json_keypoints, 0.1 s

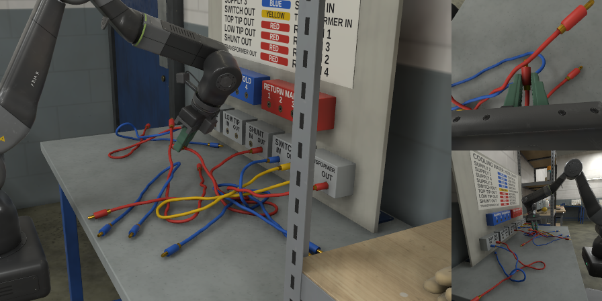R 525 12 105, -29 44 -85, 84 55 0, 13. Base. Camera 60 -1128 498, 44 84 -31, 89 -46 1
{"arm": {"points": [559.4, -41.7, 206.3, 510.8, 2.5, 104.6, 538.7, 20.8, 104.6]}, "base": [0.0, 0.0, 0.000]}

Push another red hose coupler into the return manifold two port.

{"arm": {"points": [560.1, -57.1, 259.7, 523.7, -2.4, 158.8, 541.8, 6.0, 158.8]}, "base": [0.2, 0.0, 0.000]}
